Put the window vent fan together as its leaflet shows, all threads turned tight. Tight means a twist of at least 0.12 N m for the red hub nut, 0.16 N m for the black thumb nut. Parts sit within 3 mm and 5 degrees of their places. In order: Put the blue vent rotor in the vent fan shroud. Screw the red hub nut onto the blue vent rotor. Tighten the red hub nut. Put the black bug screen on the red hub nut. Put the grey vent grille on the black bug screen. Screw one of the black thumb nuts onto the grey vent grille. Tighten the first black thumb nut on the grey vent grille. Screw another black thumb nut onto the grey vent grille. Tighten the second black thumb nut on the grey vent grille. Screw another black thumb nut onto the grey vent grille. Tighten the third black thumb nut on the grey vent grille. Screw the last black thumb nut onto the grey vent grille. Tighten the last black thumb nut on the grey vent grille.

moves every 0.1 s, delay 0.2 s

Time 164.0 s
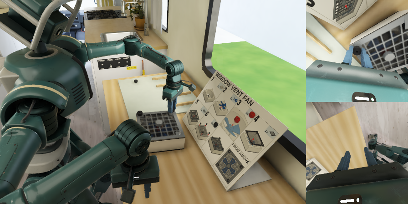C533 R490627334500600503401500485043e431582287 L524645454500600500444500417024e474585510

hold
hold
L500500500500475500500
L500500500500450500500e501498499
L500500500500440500500
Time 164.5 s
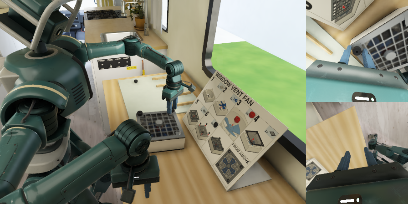C533 R490627334500600503401500485043e431582287 L524645454500600500440500420035e474585510

L500500500500440500500
L500500500500440500500e501499499
L500500500500439500500
L500500500500439500500
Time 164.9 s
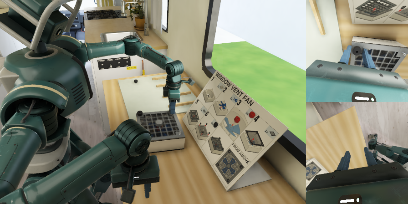C533 R490627334500600503401500485043e431582287 L523645454500600500516500401035e474586510

L500500500500439500500e501499499
L500500500500440500500
L500500500500440500500
L500500500500440500500e500499500
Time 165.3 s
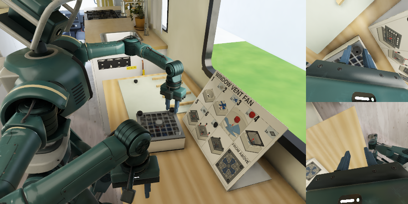C533 R490627334500600503401500485043e431582287 L524645454500600500587500451035e474585510

L500500500500440500500
L500500500500440500500
L500500500499439500500e500499501
L500500500499439500500
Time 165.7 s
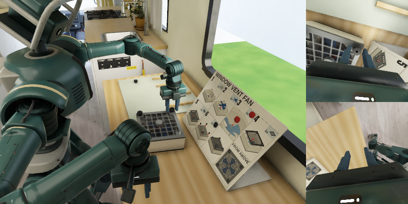C533 R490627334500600503401500485043e431582287 L524645454500600500596499527035e474585510

L500500500500439500500
L500500500500440500500e501499499
L500500500500440500500
L500500500500440500500
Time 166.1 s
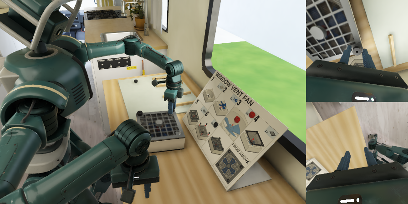C533 R490627334500600503401500485043e431582287 L524645454500600500538500592035e474585510

L500500500499439500500e501499500
L500500500499439500500
L500500501500444500483
L500500500500465500500
